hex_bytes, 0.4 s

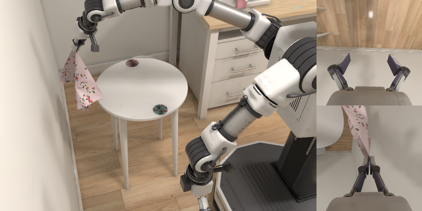R -324 742 1099, -49 85 21, -75 -28 -61, 1. L 108 860 494, 0 100 0, 29 0 -96, 96. Camera 1662, 0 70 72, 100 0 0

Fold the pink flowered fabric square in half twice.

89F7B593E8388497F9FB1800800800800800800000
